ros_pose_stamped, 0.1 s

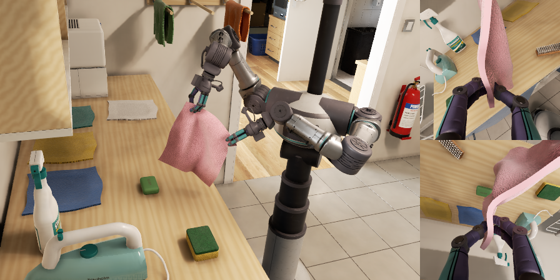R 340 -281 290, 28 -29 -91, 47 87 -13, 1, tips 0 -6 96, 8 7 97, -8 7 97. L 324 -159 206, 41 -72 -56, -89 -17 -43, 0, tips 0 4 95, 8 -4 95, -8 -6 96. Camera 1260 206 740, -80 -37 -47, -45 89 6
right_pose: {position: {x: 0.3395, y: -0.2812, z: 0.2896}, orientation: {x: 0.229, y: 0.951, z: -0.109, w: 0.175}}
right_gripper: {position: 0.0015}
right_thumb: {thumb_x: 0.0000, thumb_y: -0.0061, thumb_z: 0.0963}
right_index: {index_x: 0.0076, index_y: 0.0066, index_z: 0.0973}
right_middle: {middle_x: -0.0076, middle_y: 0.0068, middle_z: 0.0965}
left_pose: {position: {x: 0.3243, y: -0.1595, z: 0.2063}, orientation: {x: 0.617, y: -0.634, z: 0.451, w: 0.118}}
left_gripper: {position: 0.0000}
left_thumb: {thumb_x: 0.0000, thumb_y: 0.0039, thumb_z: 0.0945}
left_index: {index_x: 0.0076, index_y: -0.0042, index_z: 0.0952}
left_middle: {middle_x: -0.0076, middle_y: -0.0058, middle_z: 0.0955}

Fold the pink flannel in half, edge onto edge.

right_pose: {position: {x: 0.3198, y: -0.2790, z: 0.2834}, orientation: {x: 0.379, y: 0.899, z: -0.084, w: 0.203}}
right_gripper: {position: 0.0000}
right_thumb: {thumb_x: 0.0000, thumb_y: -0.0036, thumb_z: 0.0950}
right_index: {index_x: 0.0076, index_y: 0.0046, index_z: 0.0962}
right_middle: {middle_x: -0.0076, middle_y: 0.0051, middle_z: 0.0962}
left_pose: {position: {x: 0.3438, y: -0.1488, z: 0.2115}, orientation: {x: 0.580, y: -0.689, z: 0.426, w: 0.082}}
left_thumb: {thumb_x: 0.0000, thumb_y: -0.0082, thumb_z: 0.0875}
left_index: {index_x: 0.0076, index_y: 0.0038, index_z: 0.0912}
left_middle: {middle_x: -0.0076, middle_y: 0.0032, middle_z: 0.0915}
